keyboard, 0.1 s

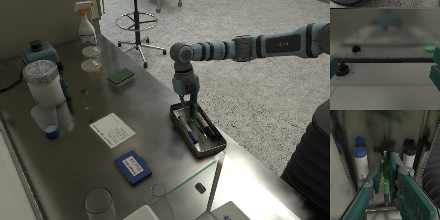R 102 660 710, 19 96 -23, 92 -9 38, 10. L 581 520 74, 0 100 0, 61 0 -80, 120. Camera 698, 1 67 74, 100 -1 0

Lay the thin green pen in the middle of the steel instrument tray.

R> a1 f4 x10
